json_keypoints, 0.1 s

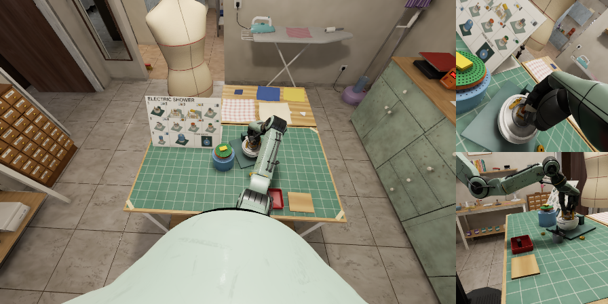R 735 -108 982, 0 0 -100, 94 35 0, 11, tips 20 39 148, 31 68 150, 9 69 150, -13 51 68. Camera 103 3 1750, 58 3 -81, 5 -100 0
{"arm": {"points": [735.5, -108.0, 1101.5, 720.7, -113.8, 981.6, 749.4, -102.9, 981.5], "thumb": [19.6, 39.0, 148.3], "index": [31.1, 68.5, 150.1], "middle": [8.7, 69.1, 150.2], "ring": [-13.4, 50.7, 67.8]}}

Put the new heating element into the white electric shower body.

{"arm": {"points": [736.7, -107.9, 1096.1, 727.2, -111.9, 976.2, 745.9, -104.9, 976.1], "thumb": [21.2, 55.9, 143.2], "index": [28.9, 60.0, 146.6], "middle": [7.9, 60.7, 145.6]}}
